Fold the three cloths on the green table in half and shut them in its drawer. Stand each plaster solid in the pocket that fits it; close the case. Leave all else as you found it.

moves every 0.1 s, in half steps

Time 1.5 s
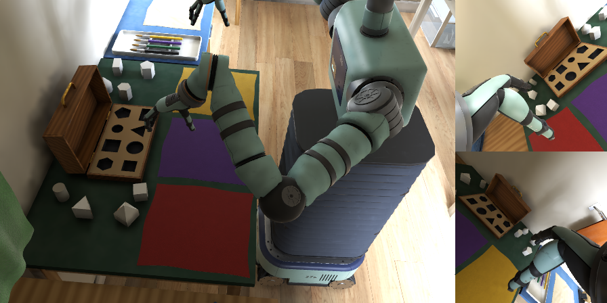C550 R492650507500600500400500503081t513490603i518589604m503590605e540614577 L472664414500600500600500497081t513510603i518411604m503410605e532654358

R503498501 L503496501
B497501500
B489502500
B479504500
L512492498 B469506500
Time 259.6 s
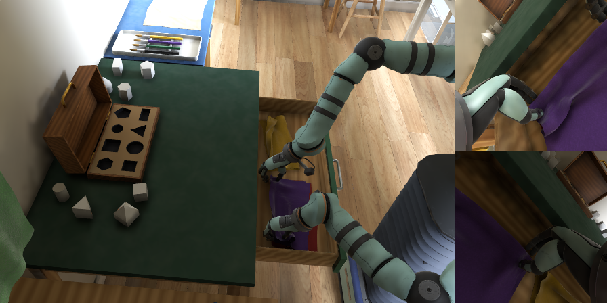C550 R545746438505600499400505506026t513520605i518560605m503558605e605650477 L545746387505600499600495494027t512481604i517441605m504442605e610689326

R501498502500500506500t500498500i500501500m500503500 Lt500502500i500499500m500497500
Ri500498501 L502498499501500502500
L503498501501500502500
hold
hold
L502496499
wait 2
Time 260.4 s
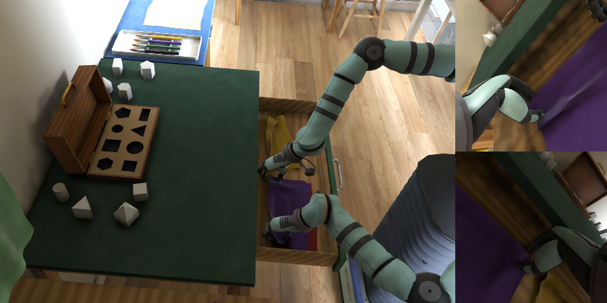C550 R545746438503600499400503506027t513520605i518559606m503559605e605651478 L545746387504600500600496494027t513480604i518441605m503441605e611689325

R504486500 L504486500
R504474500 L504474500
R504468500 L504468500
R506466500 L506466498
R508466499 L506466500
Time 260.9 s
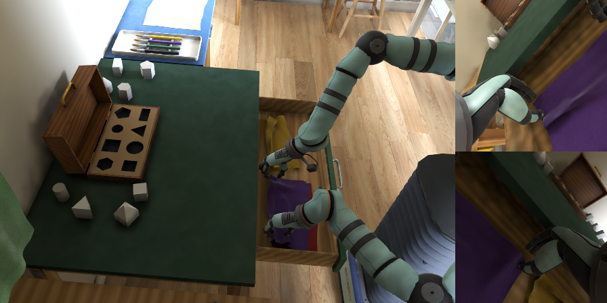C550 R545741438503600499400503506026t513520605i518559606m503559605e605646479 L546740387503600500600497494027t513480604i518441605m503441605e610687323

R511464500501500497500 L509464501499500498500
R515456501500500496500 L513456499499500496500
R521448498500500494500 L516448498500500494500
R530444499499500492500 L523444500499500492500
R536444499499500492500 L527444498499500492500
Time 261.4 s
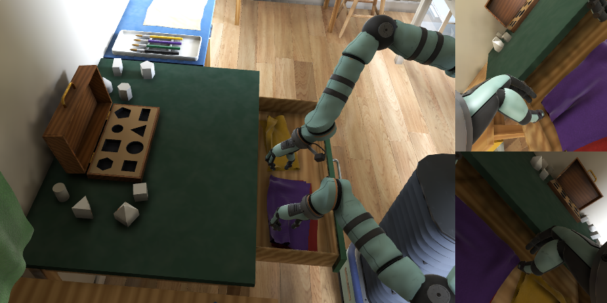C550 R550729438508600499400508506026t513520605i518559606m503559605e607635482 L550729387508600499600492494027t513480604i518441605m503441605e609681321

R542444497499500492500 L532444499499500492500
R544444496500500494500 L535444497500500494500
R544450498500500496500 L536450499500500496500
R542460497500500496500 L533458498499500496500
R532470499500500496500 L527468498499500496500
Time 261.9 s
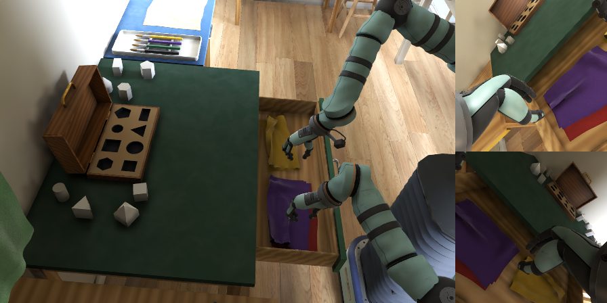C550 R562715437512599499401512506026t513520605i518559606m503559605e612622486 L559715386512599499599488494027t513480604i518441605m503441605e608674317

R522480500 L519480499
R511490500 L509490501
L503494501
hold
hold
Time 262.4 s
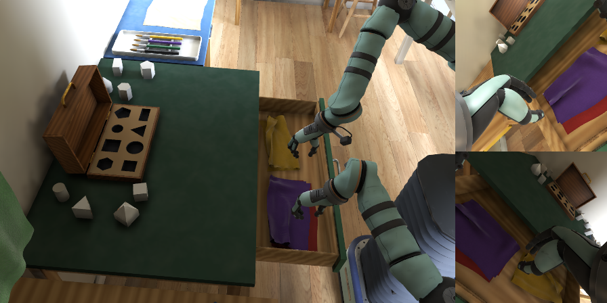C550 R564713437514599499401514506026t513520605i518559606m503559605e614620486 L561713386514599499599486494027t513480604i518441605m503441605e608672316

hold
B502495500
B506485500
B510474500
B514464500
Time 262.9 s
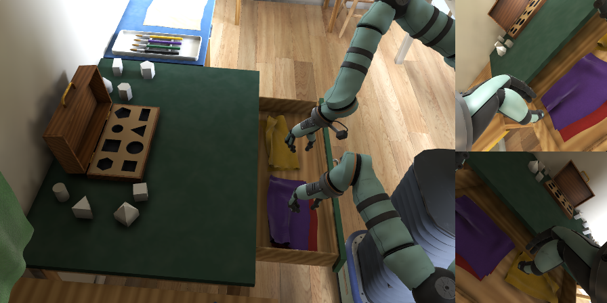C550 R562713445514599500401514506026t513520605i518559606m503559605e612620493 L558713394513599499599487494027t513480604i518441605m503441605e605673323

B517456499
B519449499
B521445499
B522442499
B523440499
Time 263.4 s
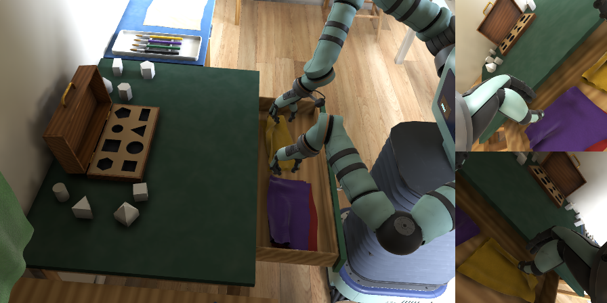C550 R552713476514599499401514506026t513520605i518559606m503559605e602620522 L548713425514599499599486493027t513480604i518441605m503441605e596672352

B523440499
B522444499
B520448499
B517455499
R504494494 B514463500
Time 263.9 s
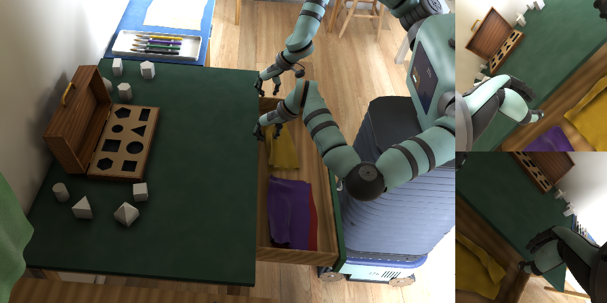C550 R542713507514599498401514507026t513520605i518559606m503559605e593620553 L539713456514599498599486493027t513480604i518441605m503441605e586672383

B511472500
B507482500
B503492500
hold
hold
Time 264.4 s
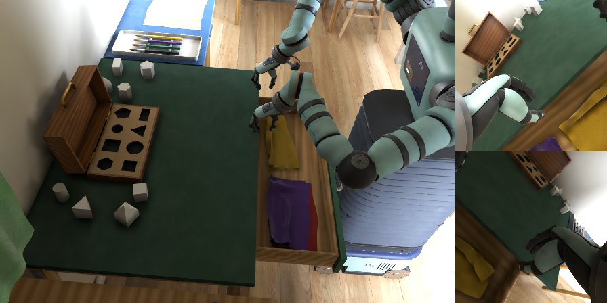C550 R540713513514599499401514507026t513520605i518559606m503559605e590620562 L537713462513599499599486493027t513480604i518441605m503441605e583672391

hold
hold
L501498504
hold
hold
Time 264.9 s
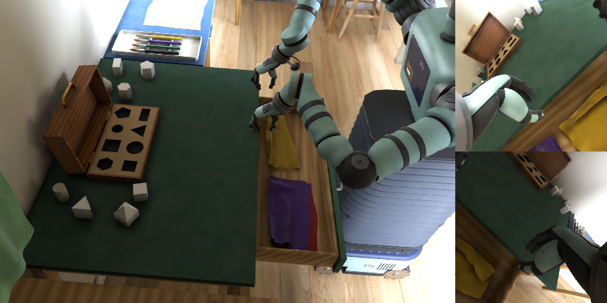C550 R540713513514599499401514507026t513520605i518559606m503559605e590620562 L537713462514599499599486493027t513480604i518441605m503441605e583673392

hold
R509506496501500502500t500498500i500502500m500502500 L510506498501500502500t500502500i500498500m500498500
R517516494500500504500 L518516495501500504500
R526526490500500506500 L525526493500500506500
R532534490500500506500 L533534492500498506500
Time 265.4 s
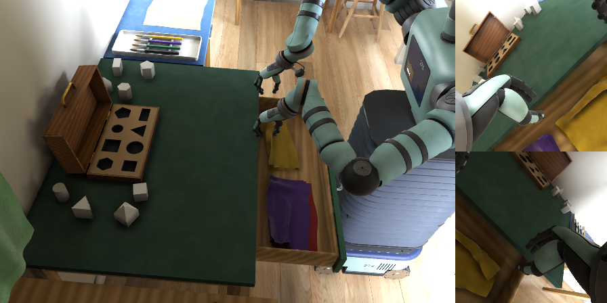C550 R544718511510599499401510507030t513518605i518561606m503561605e589622561 L541718461510599499599490493030t513482604i518439605m503439605e585675389

R535538486501500508500 L537538490500498506500
R534536487501500508500 L535536491500500506500
R526528490 L528526494500500506500
R517518494499498503500 L518516495
R510506498 L508508499
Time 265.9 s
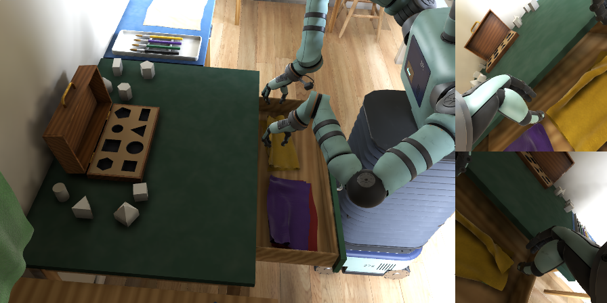C550 R550726509505600499400505506030t513518605i518561606m503561605e586627558 L548726459505600500600495494030t512482604i518439605m503439605e590681385

R504500500501500502500
hold
hold
R502502493501500504500 L502502499500500504500
R502510482501500508500 L504508499501500508500
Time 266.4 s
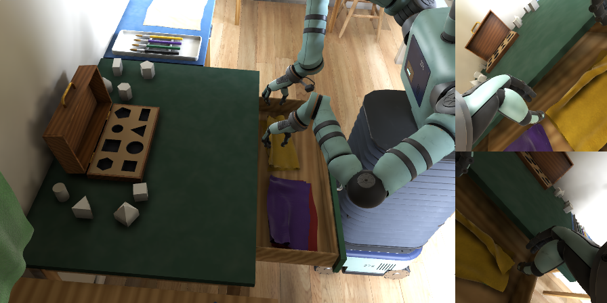C550 R550727507503600500400503506030t513518605i518561606m503561605e585628557 L547727459503600500600497494030t512482604i518439605m503439605e590682385

R499518470501500513500 L503518497501500513500
R499526464501500515500 L501526497502500516500
R499532468501500519500 L501532497503500518500
R499534475501500519500e487538454 L501534497501500519500
R500532483499500515500e492518441 L502532499499500515500
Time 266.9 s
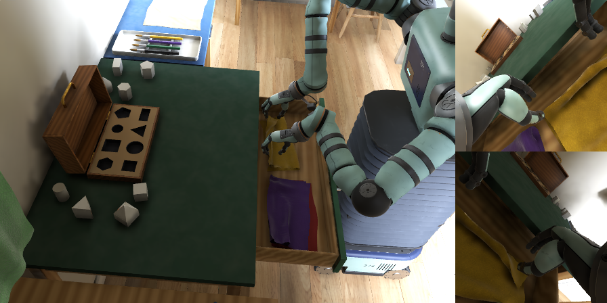C550 R549736499488599501401488506030t513518605i518561606m503561605e582637545 L547736458488599501599512494030t512482604i518439605m503439605e595689384

R500530494500500511500e499500425 L501530502500500511500
R498528501e502500437 L499528503
R496526501501500502500e501508459 L498528501501500502500
R496526501e500516468 L498528501
R498526501e500520472 L498526501
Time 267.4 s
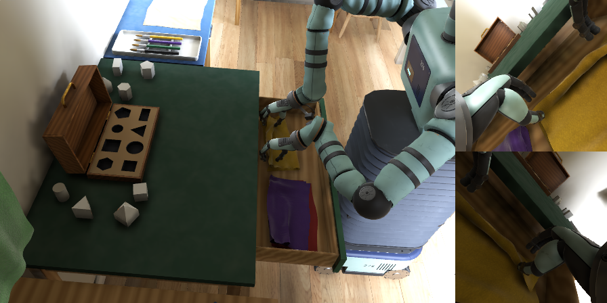C550 R548744499484599501401484506030t513518605i518561606m503561605e582638530 L546745458485599501599515494030t512482604i518439605m503439605e597693385

R499524503e499522481 L499522503
R499516503e501516485 L498518501
R501506502 L500508500
R503500501
hold
hold
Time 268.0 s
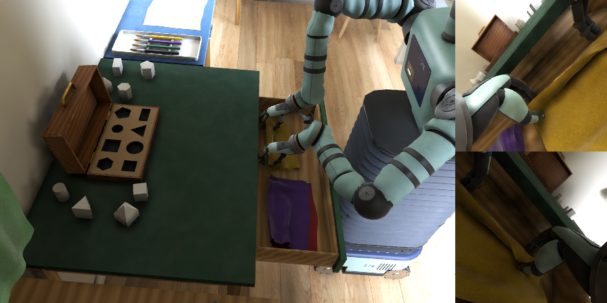C550 R547748499484599501401484506030t513518605i518561606m503561605e582641527 L545748458485599501599516494030t512482604i518439605m503439605e598695386

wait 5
R501498502t500506500i500493500m500495500 Lt500496500i500505500m500504500
L501498502
Ri500493500m500495500 Lt500496500i500505500m500504500
Rt500505500i500493499m500495500 Lt500496500i500505500m500505500
Rt500504500i500493500m500495500 Li500505500
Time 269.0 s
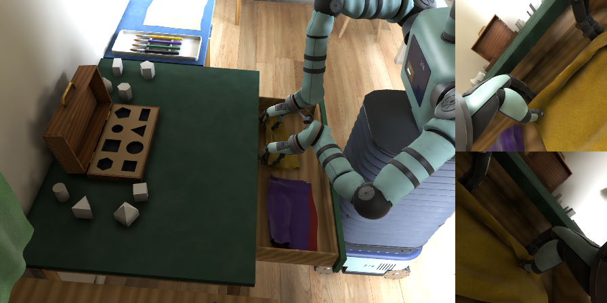C550 R547748499484599501401484506018t513524605i518553606m503555605e582641527 L545748458485599501599516494021t513478604i518445605m503444605e598695386

Rt500504500i500493500m500495500 Lt500497500i500505500m500505500
Rt500505500i500494500m500494500 Lt500497500i500505500m500505500
Rt500505500i500493499m500494500 Lt500497500i500505500m500505500
Rt500505500i500493499m500494500 Lt500497500i500505500m500505500
Rt500506500i500494499m500494500 Lt500496500i500506500m500505500
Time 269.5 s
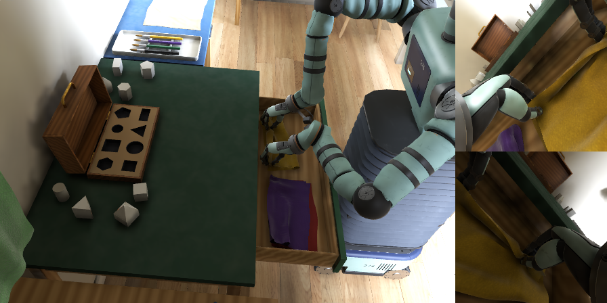C550 R547748499484599501401484506004t513529605i518544606m503547606e582641527 L545748458485599501599516494010t513474604i518452606m503451605e598695386

Rt500506499i500494498m500494499 Lt500496500i500506500m500505500
Rt500507499m500494499 Lt500496500i500506499m500505500
Rt500508499m500494499 Lt500496500i500506498m500505500
Rt502518493i498489495m501495497 Lt500496500i500505498m500505500
Rt505534482i496478488m501489493 Lt500495500m500505500
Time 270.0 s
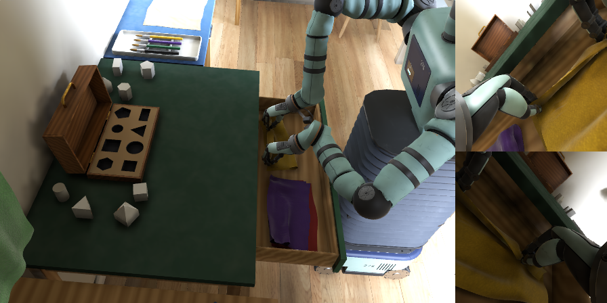C550 R547748499484599501401484506000t512531606i519542605m503542606e582641527 L545748458484599501599516494000t513471605i518458605m503458606e598695386

Rt507544469i495470481m502484489 Lt500494500
Rm501484490 Lt501490497i499505498m501504498
Ri495471481 Lt503472487i497517492m501510494
Lt506460475i496526484m502515490
Rt508543470 Lt507457470i495529481m501516489
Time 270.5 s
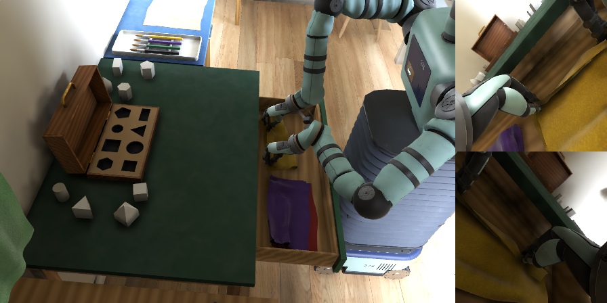C550 R547748499484599501401484506000t512533605i518541605m503542605e582641527 L545748458485599501599516494000t512469605i518458605m504462605e598695386

Lt507457471
L503498501
R503500503
Li495529481
R501500502e501502491 L502500499
Re501502491
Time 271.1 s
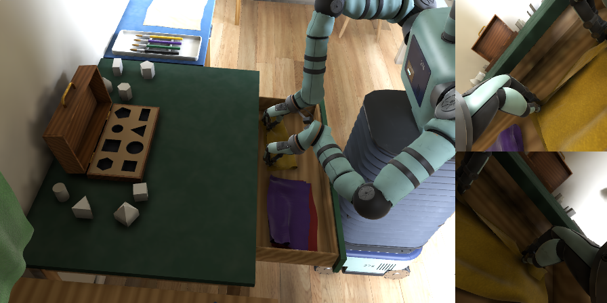C550 R547749499484599501401484506000t512533605i518541605m503542605e582641526 L545749458484599501599516494000t512468605i518459605m504462605e598695386

hold
Lm502515490
hold
hold
Lt508457471
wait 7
R503490501 L503490501
R505480502 L504480500
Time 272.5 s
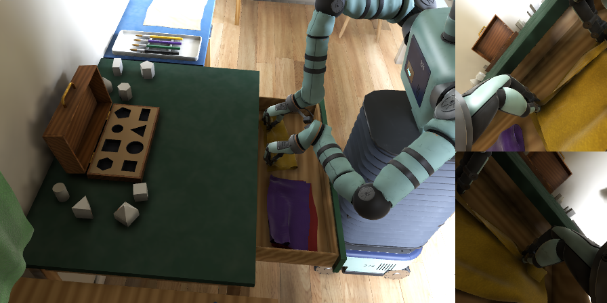C550 R547747499484599501401484506000t512533605i518541605m503542605e582641525 L545747458485599501599515494000t512468605i518459605m503462605e598695386

R507472502 L506472500
R509468501 L507466502
R507466502 L507466502
R507468502 L507468502
R507472502 L506472500e492486497
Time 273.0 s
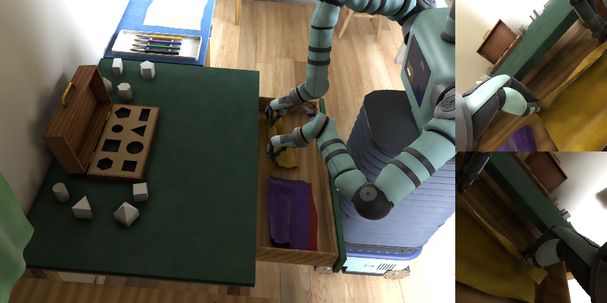C550 R549739499484599501401484506000t512533605i518541605m503542605e584633526 L547739458484599501599516494000t512468605i518459605m503462605e597693384

R504476500 L506478500
L504486500
R503494501
hold
hold
hold
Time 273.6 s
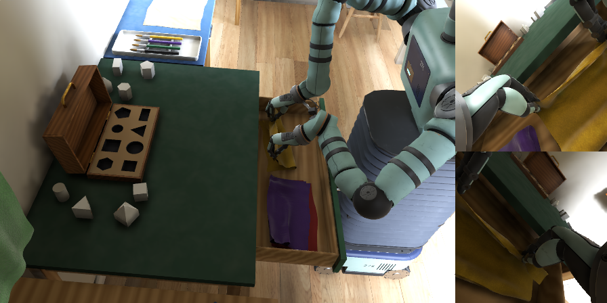C550 R549737499484599501401484506000t512533605i518541605m503542605e584630526 L547737458484599501599516494000t512468605i518459605m503462605e596691384

R503486501 L503486501
R503472501499500498500 L503472501499500498500
R505456502499500496500 L503456501499500496500
R505442502500500496500 L503444501500500496500
R505432502500500494500 L504434500500500494500e482464498
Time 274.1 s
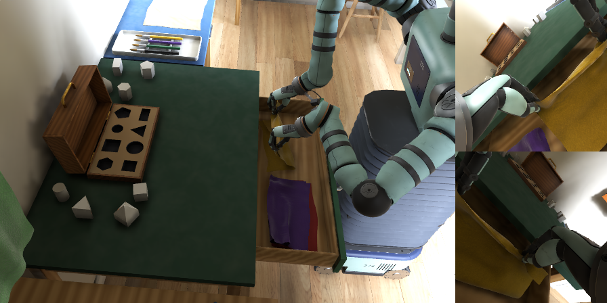C550 R550727499487599501401487506000t512533605i518541605m503542605e587622529 L548727458488599501599512494000t512468605i518459605m503462605e594688383

R504426500500500494500 L503424501500500494500e478456500
R503426501500500494500 L501422502499500496500e479456502
R503428503e526450529 L503422501499500496500e479456502
R503430501499500498500e524458536 L501422502
R501430502e526462529 L499422503
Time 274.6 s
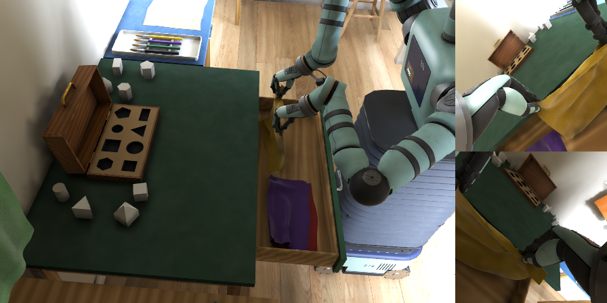C550 R550707499491600500401491506000t512533605i518541605m503542605e594606536 L548706458491600501599509494000t512468605i518459605m503462605e589675383

R499432503e527462526 L498424501
R498434501e522472534 L500424500
R498442501e513486540 L501432502
R497452503e509492535 L499442503
R497464503e508494521 L498456501
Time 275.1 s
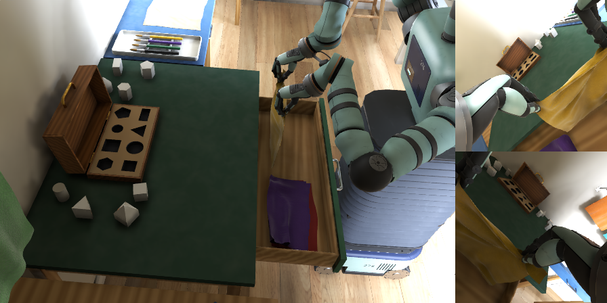C550 R549692499491600500401491506000t512533605i518541605m503542605e600599545 L547689458491600501599509494000t512468605i518459605m503462605e585663384

R498476501 L500470500
R500486500 L500484500
hold
L503496501
Li495529481
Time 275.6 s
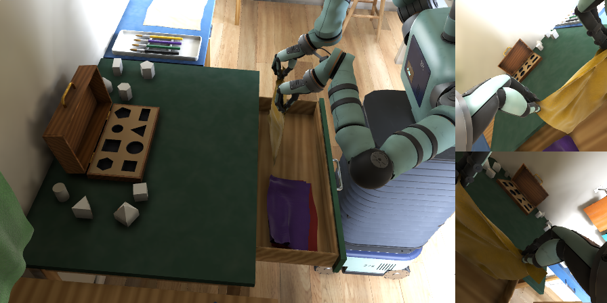C550 R549690499491600500401491506000t512533605i518541605m503542605e602598546 L546686458491600501599509494000t512468605i518459605m503462605e585660384

hold
hold
hold
hold
hold
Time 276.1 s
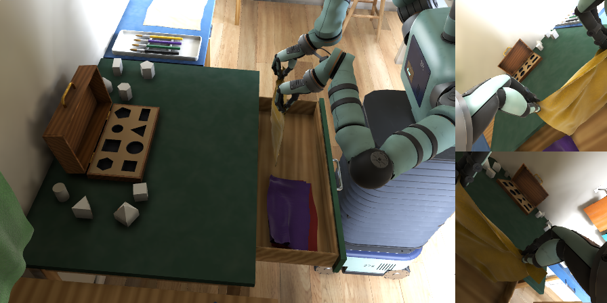C550 R549690499491600500401491506000t512533605i518541605m503542605e602598546 L546686458491600501599509494000t512468605i518459605m503462605e585660384

hold
hold
hold
hold
hold
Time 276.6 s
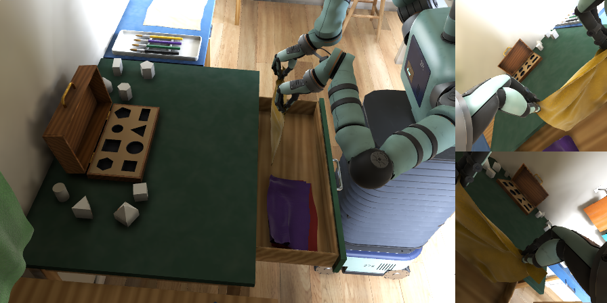C550 R549690499491600500401491506000t512533605i518541605m503542605e602598546 L546686458491600501599509494000t512468605i518459605m503462605e585660384

hold
hold
hold
hold
R494504502 L492500501
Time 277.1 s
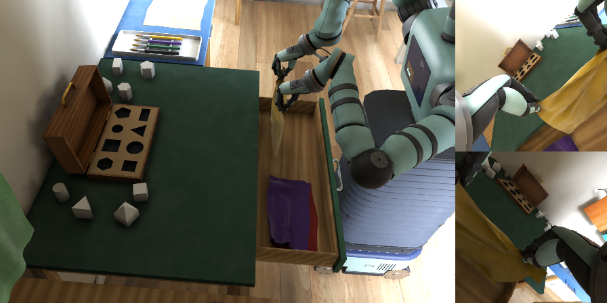C550 R549690499491600500401491506000t512533605i518541605m503542605e602598546 L546686458491600501599509494000t512468605i518459605m503462605e585660384

R484514504501500502500 L481504501501500502500
R474524504501500504500 L468510501500500504500
R463530504500500504500 L456516502500500504500
R458534503500500506500 L449520502500500506500
R456536504500500506500 L447522501501500508500
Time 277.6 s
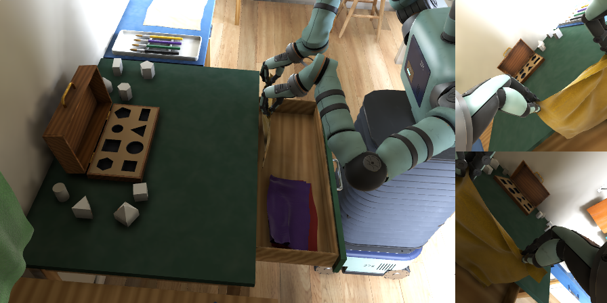C550 R539698499487599501401487506000t512533605i518541605m503542605e596605544 L534691459488599501599512494000t512468605i518459605m503462605e584666386

R456536504500500506500 L447526501501500508500
R459534505499500509500 L448530503501502508500
R461532504500500511500 L449534500499500509500
R461532504502500510500 L449536500500500511500
R461530504501500508500 L449538502502500510500
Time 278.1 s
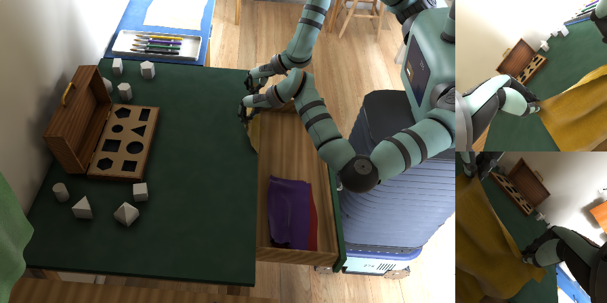C550 R527708499480598502402480506000t512533605i518541605m503542605e589616541 L519701459481598501598519494000t512468605i518459605m503462605e584674390

R461528504499500509500 L449536500501500508500
R461526504499500509500 L449534500500500511500
R459524505499500509500 L449532502500500511500
R457520506500500511500 L449530502502500510500
R457518506502500510500 L449528500502500510500
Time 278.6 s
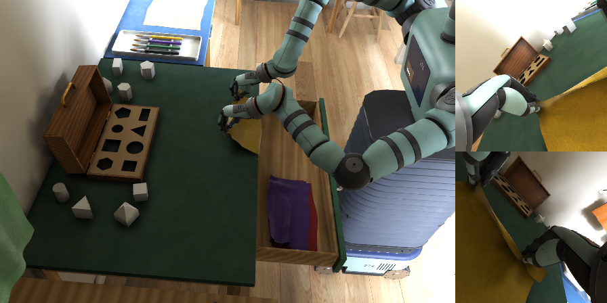C550 R514715500473596502404473506000t512533605i518541605m503542605e584627539 L504711459473596502596527495000t512468605i518459605m503462605e583679396

R456516504502500510500 L449528500500500511500
R455514505500500511500 L449526500500500511500
R455512506500500511500 L449520500500500511500
R456510504501500508500 L451516502500500511500
R459506505501500508500 L455512500501500508500
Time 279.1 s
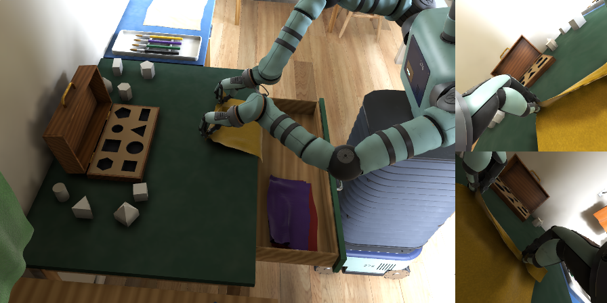C550 R501720500466594503406466505000t512533605i518541605m503542605e581637536 L490718460465594502594535494000t512468605i518459605m503462605e581681405

R461504504499500509500 L459508499501500508500
R461504504499500509500 L460508501501500508500
R461502504500500506500 L458508501500500506500
R460500507500500506500 L457506499498500507500
R462502506500500506500 L460504501498500507500
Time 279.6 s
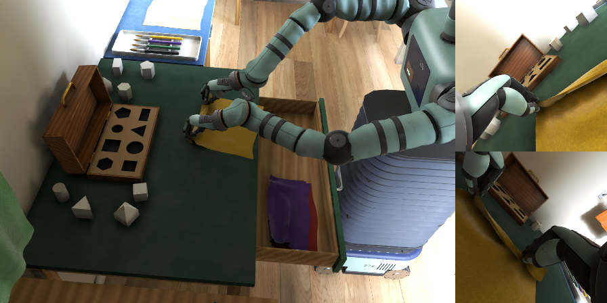C550 R489722500460592503408460505000t512533605i518541605m503542605e580648533 L477722460460592503592540494000t512468605i518459605m503463605e578680416

R470500505500500506500 L468502500500500506500
R480498503 L480498497
R491496504500500504500 L492496497
L501494497499500503500
hold
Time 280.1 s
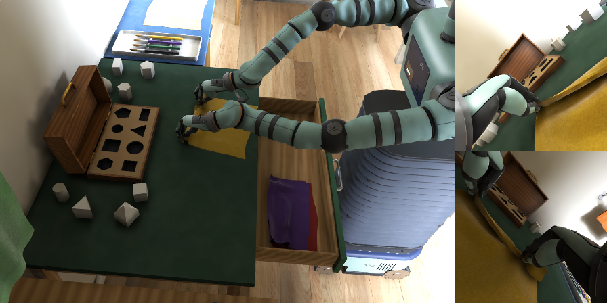C550 R485722500458591502410458505000t512533605i518541605m503542605e581654531 L472722461458591503591542494000t512468605i518459605m503463605e577678424

hold
R501494502t508542471i495472481 L500494496t508458472m502513491
R497494503499500498500t505531483i497482490m501493495 L499494496499498498500t505469483i497518489m501505495
R495494504t502505496i499504499m500509499 L501494497t502495497i499496499m500487500
R497494503499502498500t501485499i500522501m500519500 L502494499499500498500t501515500i500479500m500473502
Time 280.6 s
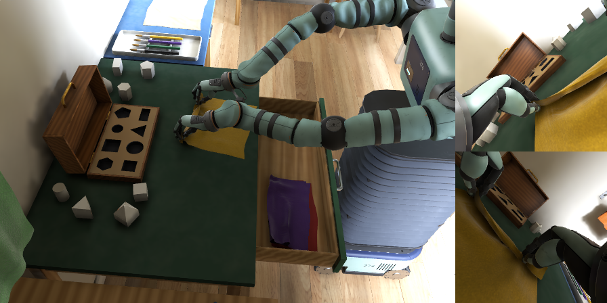C550 R483722500459591502409459505000t512534604i518544605m503546605e581656530 L471722460459591502591541495000t512467604i518456605m503456604e577677426

R501494504t501480500i500523500m501518500e501520502 Lt501520500i499478500m500477501
Rt501478501i499522499m501516500e500516504 Lt501521501i499479500m501483500
Rt500489500i499509499m500507500 L506494500t500510500i499491500m501494499
Rt500497500i500502500m500503500 Lt500503500i500498500
Ri500498500 Lt500499500
Li500502500m500501500
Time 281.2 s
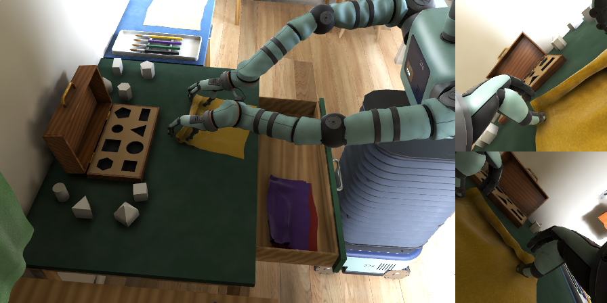C550 R483722501459591502409459506037t513514604i518564605m504564605e581657531 L471722460459591502591541494036t513485604i517436605m504436605e577676428

Ri500499500 Li500501500
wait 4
R507496502 L511494500
L513494499
hold
hold
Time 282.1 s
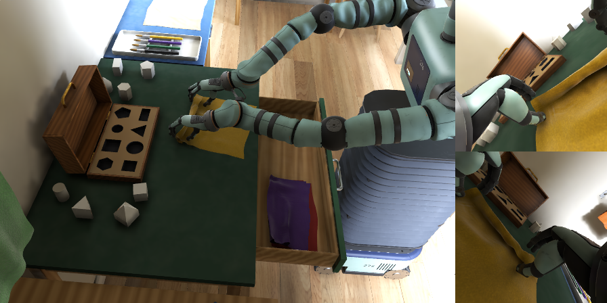C550 R483722501459591502409459506037t513515604i518564605m504564605e581657531 L472722460459591502591541495036t513485604i517436605m504437605e577677425

R505494502 L506494500
R507484502501500497500 L509484501501500497500
R510472503500500494500 L511472500500500494500
R513462501499498492500 L515462499499500492500
R517456500500498489500 L519456499498500490500e494476483
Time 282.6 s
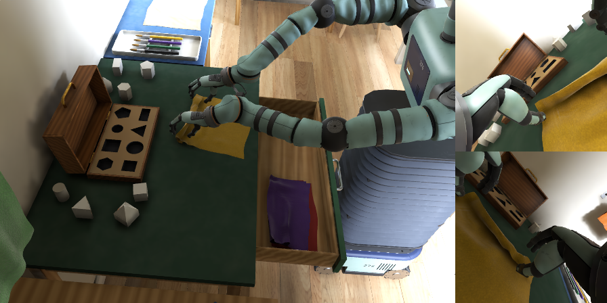C550 R484717501463593502407463506037t513515604i518564605m504564605e580651533 L473717460463593502593537495036t513485604i517436605m504437605e576675422

R520456503499500487500 L523456498499500487500e493474481
R525458503499500485500 L528458496499500485500
R534458504498500484500 L541456495499500485500
R541458508498500484500 L555458494500500483500
R551462510500500483500 L569462491499500481500
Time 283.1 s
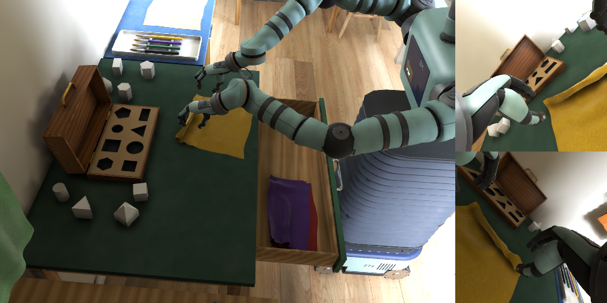C550 R492706502476597501403476506037t513515604i518564605m504564605e581637538 L482706459476597501597524494036t513485604i517436605m504437605e576670412

R560468511499500481500 L579468489499500481500
R565482514498500477500 L583482487498500477500e510490453
R563494514499500475500 L580492486499500475500
R556500511500500477500 L568500487500500477500
R547502510498500479500 L556504489498500479500
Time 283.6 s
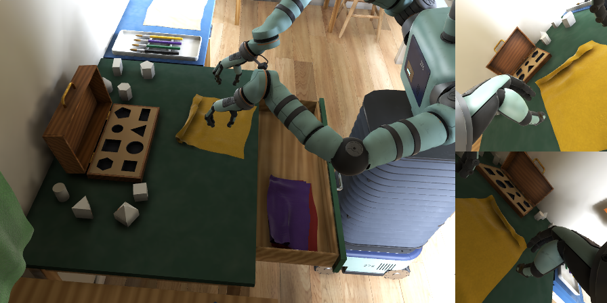C550 R508702505495600500400495506037t513515604i518564605m504564605e585625547 L504703455495600500600505494036t513485604i517436605m504437605e579668398

R533502509499502485500 L542502492499500485500
R524502506499502492500 L528500496498500490500
R513500501500500496500 L516500496500500494500
L506498500
R503498501
